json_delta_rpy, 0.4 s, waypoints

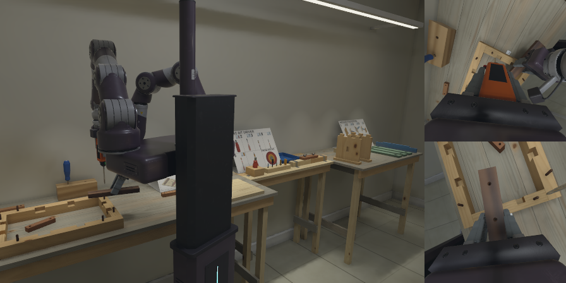R 350 54 949, 20 43 -88, 91 -42 0, 37. L 460 38 1095, 0 -2 -100, -100 0 0, 46. Base. Camera -759 676 1414, 64 -74 -20, -75 -66 2

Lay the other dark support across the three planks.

{"right": {"position": {"x": -4.4, "y": -153.8, "z": -2.0}, "rotation": {"roll": -0.5, "pitch": 0.2, "yaw": -17.6}, "grip": 0.00}, "left": {"position": {"x": -0.1, "y": -0.3, "z": 0.7}, "grip": 0.39}, "base": {"forward": 0.0, "left": 0.1, "turn_left": 0.0}}
